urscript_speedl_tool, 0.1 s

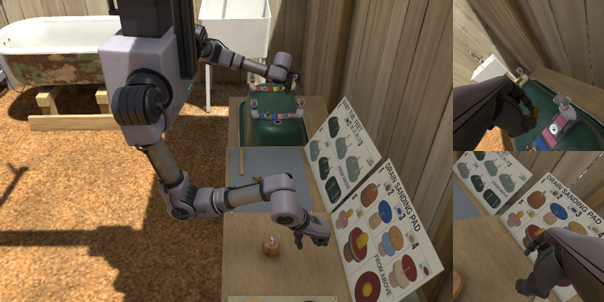R 223 943 790, 0 100 0, 94 0 35, 30, tips 15 15 124, 23 77 125, 5 43 74, -11 40 66, -27 38 59. L 266 944 1711, 0 100 0, -27 0 -96, 2, tips 15 -35 124, 21 -59 125, 5 -44 63, -12 -43 56, -28 -40 51. Base. Camera 1111, -2 60 80, 100 3 0

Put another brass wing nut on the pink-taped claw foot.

speedl(in_tool([0.000, 0.000, 0.000, 0.00, 0.00, 0.00]), a=5) # right
rq_move(175) # right
set_thumb([0.000, 0.000, 0.000]) # right
set_index([0.000, 0.000, 0.000]) # right
set_middle([0.000, 0.000, 0.000]) # right
set_ring([0.000, 0.000, 0.000]) # right
set_little([0.000, 0.000, 0.000]) # right
speedl(in_tool([0.001, 0.006, 0.098, 0.09, 0.00, 0.00]), a=5) # left
rq_move(255) # left
set_thumb([0.000, 0.000, 0.000]) # left
set_index([0.000, 0.000, 0.000]) # left
set_middle([0.000, 0.000, 0.000]) # left
set_ring([0.000, 0.000, 0.000]) # left
set_little([0.000, 0.000, 0.000]) # left
set_base([0.002, 0.004, 0.00])
